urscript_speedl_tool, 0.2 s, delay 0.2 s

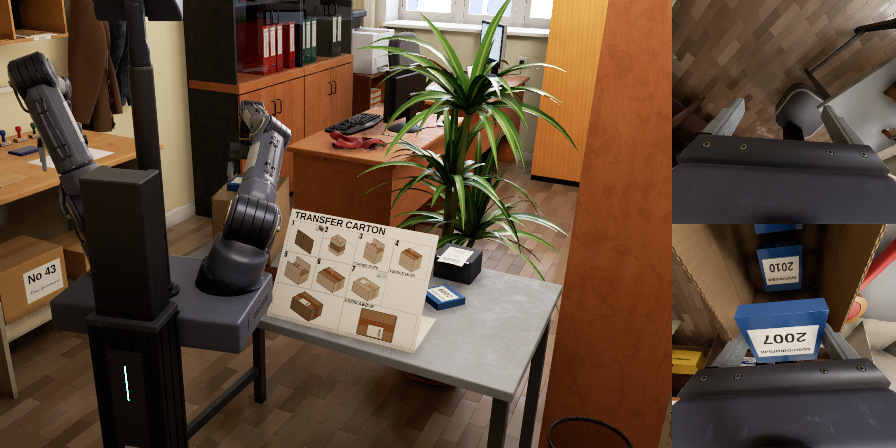R -271 685 2037, -6 94 -34, 99 1 -17, 93. L -780 599 1915, 0 100 0, 95 0 31, 104. Base. Camera 932, 1 37 93, 100 -2 0

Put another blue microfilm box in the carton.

speedl(in_tool([0.044, -0.001, 0.111, 0.00, 0.00, 0.00]), a=5) # right
rq_move(45) # right
speedl(in_tool([0.000, 0.000, 0.000, 0.00, 0.00, 0.00]), a=5) # left
rq_move(15) # left
set_base([0.000, 0.000, 0.00])
